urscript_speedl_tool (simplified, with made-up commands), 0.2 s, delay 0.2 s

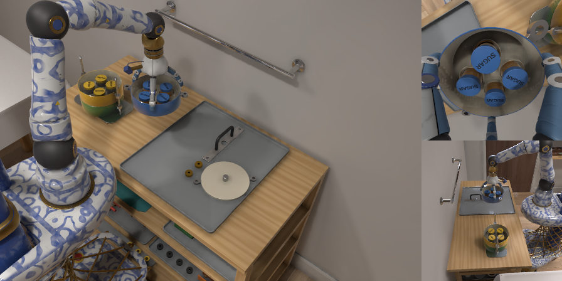R -138 891 1098, 0 100 0, 3 0 100, 142, tips 0 -91 140, 79 45 141, -79 45 141. Base. Camera 1121, 4 71 70, 100 -5 0

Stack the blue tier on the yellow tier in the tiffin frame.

speedl(in_tool([0.236, 0.130, -0.041, 0.02, 0.04, 0.52]), a=5)
rq_move(0)
set_thumb([0.000, 0.000, 0.000])
set_index([0.000, 0.000, 0.000])
set_middle([0.000, 0.000, 0.000])
set_base([0.000, 0.000, 0.00])
